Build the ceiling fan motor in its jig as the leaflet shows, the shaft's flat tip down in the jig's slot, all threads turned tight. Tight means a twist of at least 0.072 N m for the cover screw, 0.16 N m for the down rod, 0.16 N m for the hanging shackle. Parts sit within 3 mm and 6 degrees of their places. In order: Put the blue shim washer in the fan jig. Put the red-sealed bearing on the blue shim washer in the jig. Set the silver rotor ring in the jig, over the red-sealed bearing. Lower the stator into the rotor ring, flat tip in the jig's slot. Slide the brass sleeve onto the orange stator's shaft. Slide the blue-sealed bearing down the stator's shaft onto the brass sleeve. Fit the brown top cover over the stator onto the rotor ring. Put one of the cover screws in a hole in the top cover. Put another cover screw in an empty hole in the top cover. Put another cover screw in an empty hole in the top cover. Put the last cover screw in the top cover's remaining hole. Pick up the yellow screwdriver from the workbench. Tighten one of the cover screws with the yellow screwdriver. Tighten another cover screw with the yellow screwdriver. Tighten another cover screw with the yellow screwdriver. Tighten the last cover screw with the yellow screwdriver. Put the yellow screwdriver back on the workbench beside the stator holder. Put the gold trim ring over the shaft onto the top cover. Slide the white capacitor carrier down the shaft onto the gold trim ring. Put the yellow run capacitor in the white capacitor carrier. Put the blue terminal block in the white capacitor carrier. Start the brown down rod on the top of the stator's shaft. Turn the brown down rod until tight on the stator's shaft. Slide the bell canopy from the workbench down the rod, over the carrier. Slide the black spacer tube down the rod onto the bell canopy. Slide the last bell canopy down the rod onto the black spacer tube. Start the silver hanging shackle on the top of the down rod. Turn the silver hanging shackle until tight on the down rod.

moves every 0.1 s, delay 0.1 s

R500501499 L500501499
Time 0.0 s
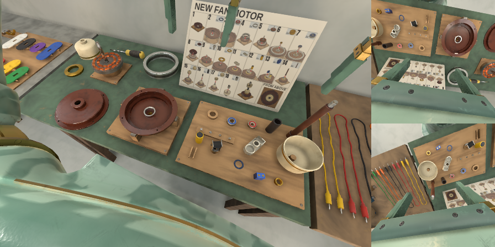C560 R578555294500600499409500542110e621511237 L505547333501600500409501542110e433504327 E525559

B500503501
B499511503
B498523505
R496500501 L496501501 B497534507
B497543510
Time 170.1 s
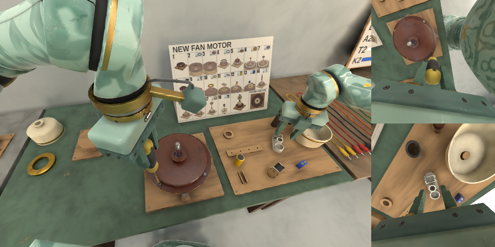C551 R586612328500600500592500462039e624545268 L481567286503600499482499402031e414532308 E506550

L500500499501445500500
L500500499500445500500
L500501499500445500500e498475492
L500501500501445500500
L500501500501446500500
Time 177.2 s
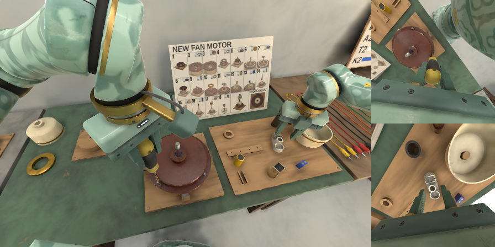C551 R586612328500600500592500462039e624545267 L481568286502600498432500426031e415539309 E506550

hold
L500500500
L499496500500497500500
L499496499500479500500
L500498499500458500500
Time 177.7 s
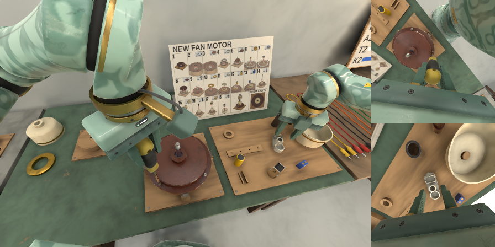C551 R586612328500600500592500462039e624545267 L481567286502600498439500421031e415536309 E506550

L501500499500447500500
L501500500501446500500
L500501500501446500500e495477494
L500501499500445500500
L500501499500445500500
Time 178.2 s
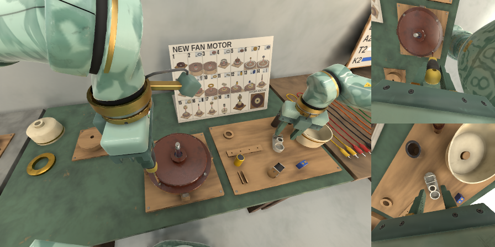C551 R586612328500600500592500462039e624545268 L481567286503600500522500402031e412526306 E506550

L500500500501446500500
L500500500501446500500
L500500500500445500500
L500501500500445500500
L500501500501445500500
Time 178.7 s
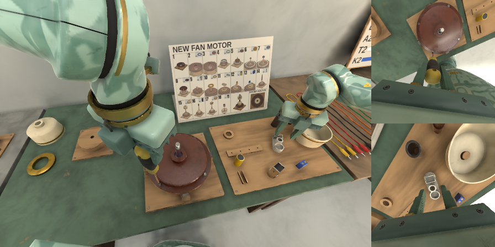C551 R586612328500600500592500462039e624545268 L481567286502600503594499465031e410513302 E506550

L500500500501446501500
L500500500500446501500
L500500500500445500500
L499501500501445500500
L499501499501445500500
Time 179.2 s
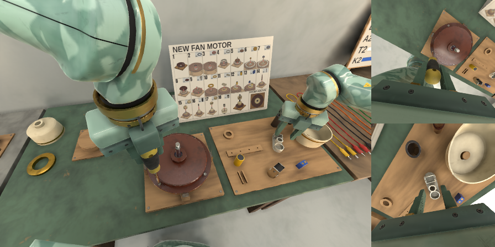C551 R586612328500600500592500462039e624545267 L481567286499600503581499559031e412499296 E506550

L500501499500446500500
L500500500500446500500
L499500500501445500500
L499500500501445500500e505482485
L499500499500446500500e502493493
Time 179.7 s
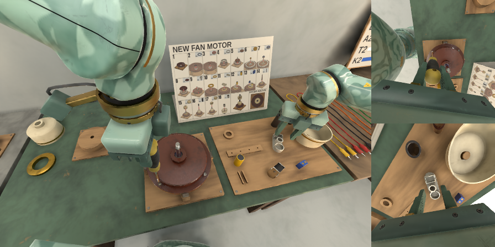C551 R586612328500600500592500462039e624545268 L481567286497600501486499599031e416485286 E506550

L500501499500446500500e499500499
L500501499500446500500e498503501
L500501499500445500500e498500499
L499501499500445500500e497500498
L499501499501445501500e497501499
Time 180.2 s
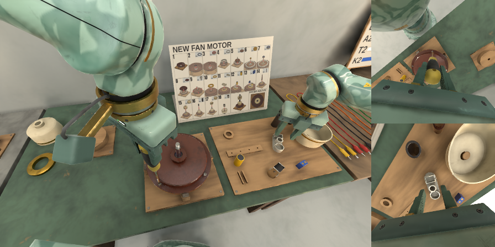C551 R586612328500600500592500462039e624545268 L481567286498600497414500552031e416485286 E506550

L500500499501446501500e496502500
L500500499501446500500e496501499
L500501499500445500500e497495494
L500501499500445500500
L500501499501449500500
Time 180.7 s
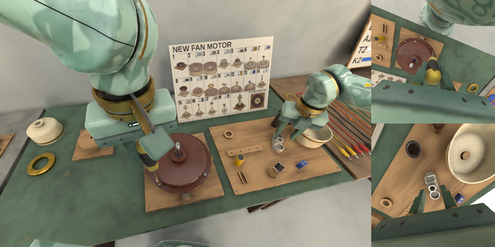C551 R586612328500600500592500462039e624545268 L481567286501600496410499457031e414485285 E506550

L500500499501467500500
hold
L500501500500498500500
hold
L500501500
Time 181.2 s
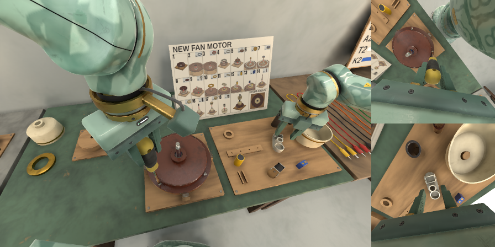C551 R586612328500600500592500462039e624545267 L481567286502600498433500426031e417479279 E506550

L500503500
L499505500
L500506499
L500505499500503500500
L500504499500522500500
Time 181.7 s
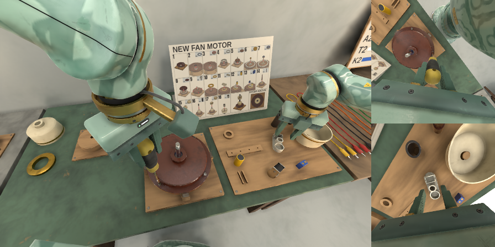C551 R586612328500600500592500462039e624545267 L481568286502600498432500426031e417480280 E506550

L499504500500542500500
L499504501499553500500
L499504501499555500500
L499504500500556500500
L499504499500556500500
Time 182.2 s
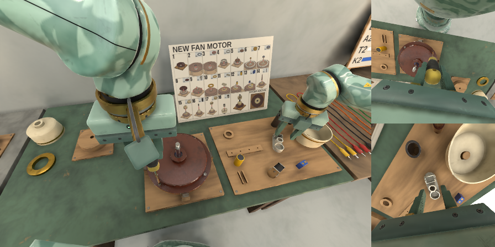C551 R586612328500600500592500462039e624545267 L481568286500600497400500495031e414488288 E506550

L499504500500556500500
L500504500499555500500
L500504500499556500500
L500504500500556500500
L499504499500556500500
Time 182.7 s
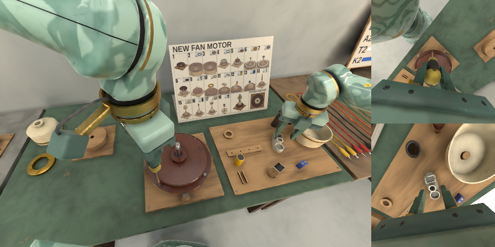C551 R586612328500600500592500462039e624545267 L481568286497600498441500581031e413500297 E506550

L499504500500556500500e501527514
L500504500500556500500
L500504500499555500500
L500504499500555500500
L500504499500556499500
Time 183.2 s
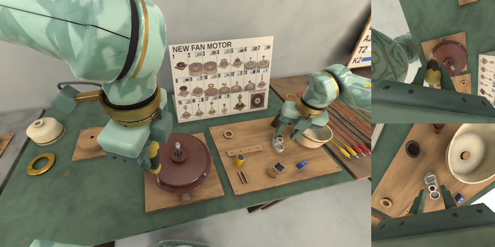C551 R586612328500600500592500462039e624545267 L481568286497600501534500594031e413512303 E506550

L500504499500556499500e502529509
L500504500499556499500e502530508
L500504500499556500500e503531508
L500504499500556499500e502532507
L499504499500556499500e503530505
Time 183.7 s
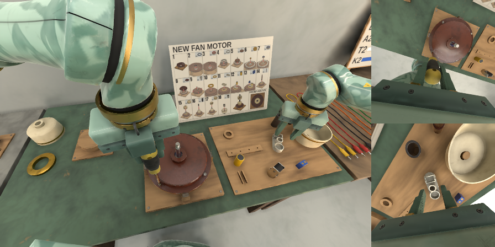C551 R586612328500600500592500462039e624545268 L481569286499600503597500523031e414525307 E506550

L499504499499556499500e501521502
L500504499499555500500e499512501
L500504499500555500500e499506500
L499504499500556500500e496506500
L499504500499556500500e497503499
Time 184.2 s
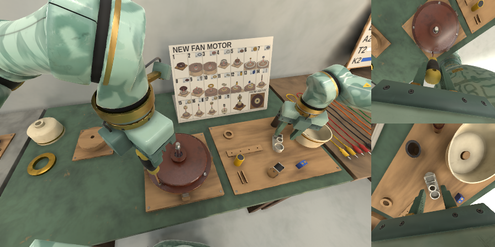C551 R586612328500600500592500462039e624545268 L481569286502600502573500431031e415534309 E506550

L499504500499555500500e498502499
L499504499500555500500e497503500
L499504499500556500500e499502500
L499504500500556500500e500503500
L499504500500556500500e503508501
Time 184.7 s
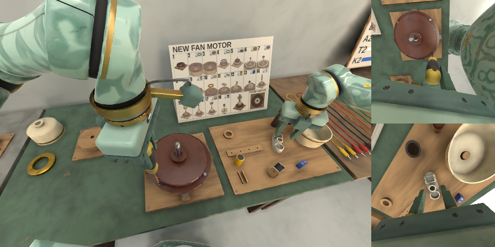C551 R586612328500600500592500462039e624545268 L481569286503600499483500402031e414535308 E506550

L499504500500552500500
L499504500500534500500
hold
L500504500500503500500
hold
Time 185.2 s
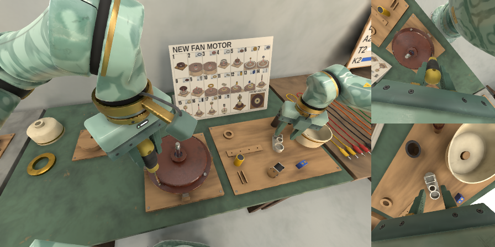C551 R586612328500600500592500462039e624545268 L481569286502600497431500428031e415539309 E506550

hold
L499500500
L499496499500497500500
L500496499500478500500
L501498499501458500500
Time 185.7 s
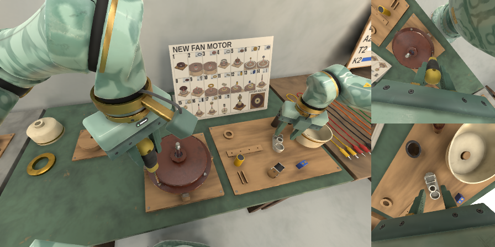C551 R586612328500600500592500462039e624545267 L481568286502600497434499425031e415538309 E506550

L500500500501447500500
L500501500500446500500
L500501499500446500500
L500500499501445500500e496476494
L500500499501445500500
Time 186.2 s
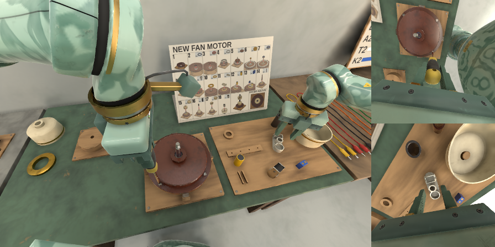C551 R586612328500600500592500462039e624545267 L481568286503600500522500402031e411526306 E506550

L500501500500446500500
L500501500500446500500
L500500500500445500500
L500500500501445500500
L500500500501445500500
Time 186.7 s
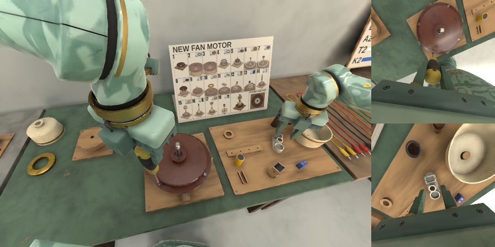C551 R586612328500600500592500462039e624545268 L481568286502600503593499464031e410513302 E506550

L500501500500445500500
L500501500500446500500
L500501500500446501500
L499500499500445501500
L499500499501445500500
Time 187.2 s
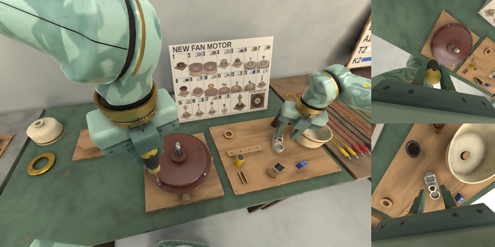C551 R586612328500600500592500462039e624545268 L481568286498600503581500558031e412500296 E506550

L499500500501445500500
L500501500500446500500e508474481
L500501500500446500500
L500500499501446501500e506483486
L499500499501445501500e501494495
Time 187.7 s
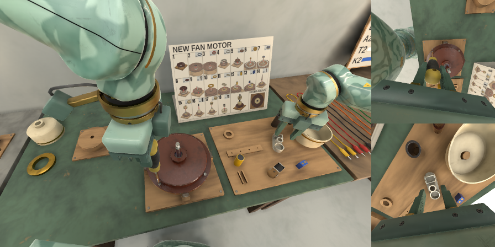C551 R586612328500600500592500462039e624545268 L481568286497600500496499600031e416487287 E506550

L499501499500445500500e498500499
L499501500500445500500e497500499
L500501499501446500500e497500499
L500500499501446500500e496501499
L500500499500446500500e495502500
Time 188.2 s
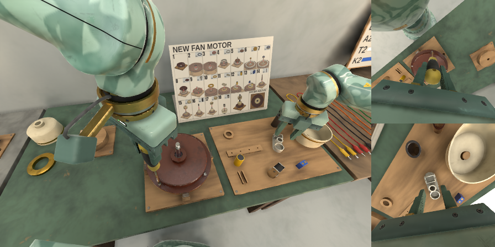C551 R586612328500600500592500462039e624545268 L481568286498600497410499543031e416485286 E506550

L500501499500445500500e495502500
L500501499501445500500e495502499
L500501499501445500500e497496494
L500500499501445500500
L500500499500449500500
